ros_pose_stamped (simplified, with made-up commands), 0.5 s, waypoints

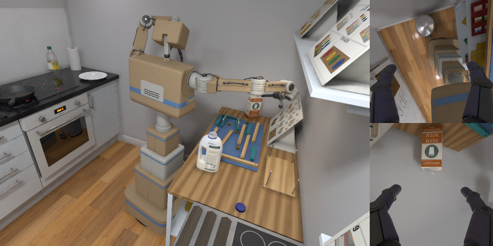R 506 -574 290, 68 58 -45, -64 77 0, 111, tips 0 -64 146, 0 63 147. L 357 196 433, 0 0 -100, 0 -100 0, 126, tips 0 75 146, 0 -74 147. Base. Camera -1025 -856 837, 73 47 -50, 58 -81 7
right_pose: {position: {x: 0.5065, y: -0.5744, z: 0.2898}, orientation: {x: -0.291, y: 0.801, z: 0.181, w: 0.492}}
right_gripper: {position: 0.1107}
right_thumb: {thumb_x: 0.0000, thumb_y: -0.0639, thumb_z: 0.1458}
right_index: {index_x: 0.0000, index_y: 0.0634, index_z: 0.1469}
left_pose: {position: {x: 0.3570, y: 0.1955, z: 0.4328}, orientation: {x: -1.000, y: 0.000, z: 0.001, w: 0.000}}
left_gripper: {position: 0.1261}
left_thumb: {thumb_x: 0.0000, thumb_y: 0.0746, thumb_z: 0.1460}
left_index: {index_x: 0.0000, index_y: -0.0740, index_z: 0.1466}
base: {forward: 0.0000, left: 0.0000, turn_left: 0.000}

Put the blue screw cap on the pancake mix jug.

right_pose: {position: {x: 0.5062, y: -0.5736, z: 0.2908}, orientation: {x: -0.291, y: 0.801, z: 0.180, w: 0.491}}
right_gripper: {position: 0.1111}
right_index: {index_x: 0.0000, index_y: 0.0630, index_z: 0.1470}
left_pose: {position: {x: 0.3563, y: 0.1961, z: 0.4324}, orientation: {x: -1.000, y: 0.000, z: 0.001, w: 0.000}}
base: {forward: -0.0737, left: -0.0120, turn_left: -0.216}
